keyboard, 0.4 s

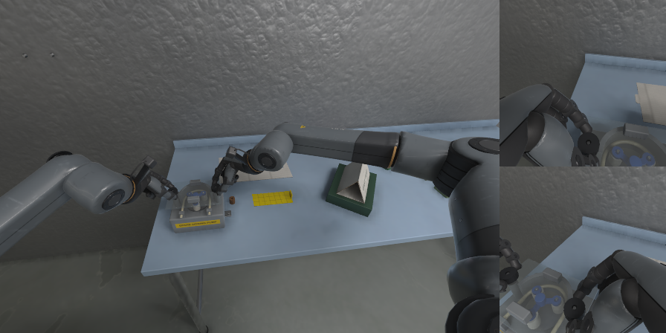R -91 423 429, -52 82 -23, -30 8 95, 12, tips 17 25 124, 25 65 125, 6 43 75, -13 40 66. L -230 423 407, 50 82 28, 60 -9 -80, 14, tips 16 -24 123, 25 -65 125, 6 -44 75, -13 -40 67. Base. Head -14 39. Camera 1404, 0 63 78, 100 0 0

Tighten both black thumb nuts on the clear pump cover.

R> a1 f1 s1 q1 x12 thumb 2 18 -6 index -1 -19 -8 middle 0 0 -3 ring 0 0 -3 L> a2 f1 x14 thumb 5 -41 -17 index -4 35 -20 middle 0 0 -3 ring 0 0 -4 B 0 0 -0.1
